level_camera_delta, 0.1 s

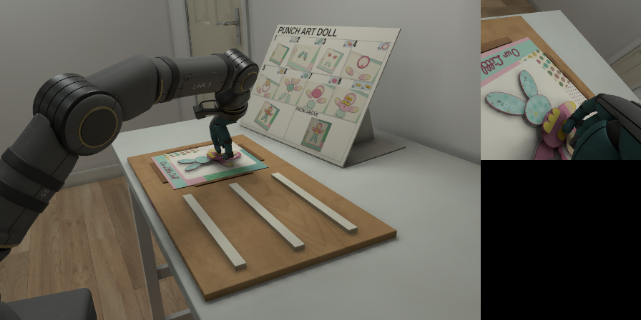R -60 321 854, 3 100 -6, -35 7 93, 22, tips 13 15 91, 14 63 91, 5 37 62. Camera 1129, -3 36 93, 100 7 0

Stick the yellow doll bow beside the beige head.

R500499500500500500501t500500500i500500500m500500500
